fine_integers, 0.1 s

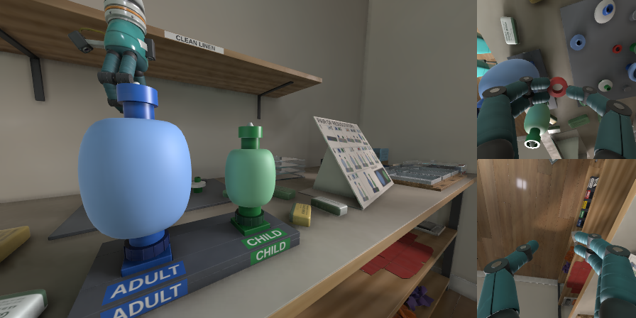R 431 -337 127, 0 0 -100, 55 84 0, 56, tips 0 -37 146, 12 36 147, -12 36 147. L 426 293 234, 1 0 -100, 89 46 1, 22, tips 0 22 130, 12 -17 131, -12 -17 131. Base. Camera 181 24 184, 96 26 -11, 26 -97 0
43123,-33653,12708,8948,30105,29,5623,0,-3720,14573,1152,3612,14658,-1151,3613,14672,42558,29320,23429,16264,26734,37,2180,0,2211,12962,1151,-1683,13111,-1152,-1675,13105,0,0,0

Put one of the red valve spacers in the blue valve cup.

43130,-33649,12723,8943,30100,29,5645,0,-3718,14578,1151,3642,14692,-1152,3619,14699,40837,27613,27629,11779,29061,-31,706,0,1687,12734,1152,-1229,12922,-1151,-1227,12918,3,-13,0
